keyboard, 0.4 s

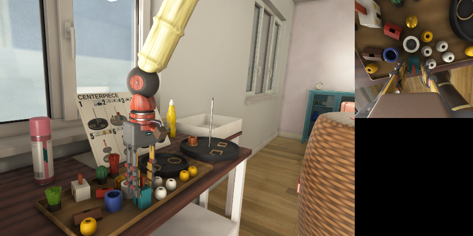R -84 295 546, 0 100 0, 73 0 68, 40. Base. Camera 361, 1 19 98, 100 -4 0

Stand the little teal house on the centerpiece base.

> f8
